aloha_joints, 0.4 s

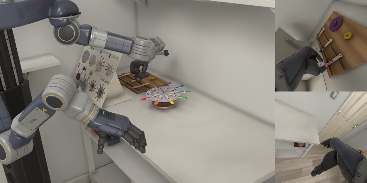R joints 2 43 -9 87 31 -92 -19, 568 -68 1009, 1 13 -99, 77 63 9, 96, tips 15 -12 123, 21 106 124, 4 106 125, -13 107 122, -28 104 102. L joints 45 70 95 58 63 74 -118, 79 651 865, -8 -33 -94, 96 -28 2, 7, tips 15 -31 125, 15 -62 125, 7 -44 74, -10 -40 66, -22 -39 60. Torso joints 615. Base. Camera 1067 -600 1496, -57 71 -41, 80 60 -7
[0.779, 1.230, 1.657, 1.021, 1.099, 1.294, -2.056, 0.07, 0.015, -0.031, 0.125, 0.015, -0.062, 0.125, 0.007, -0.044, 0.074, -0.010, -0.040, 0.066, -0.022, -0.039, 0.060, 0.037, 0.743, -0.164, 1.517, 0.546, -1.607, -0.337, 1.00, 0.015, -0.012, 0.123, 0.021, 0.106, 0.124, 0.004, 0.106, 0.125, -0.013, 0.107, 0.122, -0.028, 0.104, 0.102, 0.615, 0.000, 0.000, 0.000]

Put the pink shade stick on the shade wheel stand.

[0.759, 1.183, 1.670, 1.027, 1.112, 1.213, -2.096, 0.07, 0.015, -0.032, 0.125, 0.016, -0.063, 0.125, 0.007, -0.044, 0.075, -0.010, -0.040, 0.065, -0.021, -0.039, 0.060, 0.036, 0.743, -0.164, 1.517, 0.546, -1.607, -0.337, 1.00, 0.015, -0.012, 0.123, 0.021, 0.106, 0.124, 0.004, 0.106, 0.125, -0.013, 0.107, 0.122, -0.028, 0.104, 0.102, 0.615, 0.000, 0.000, 0.000]
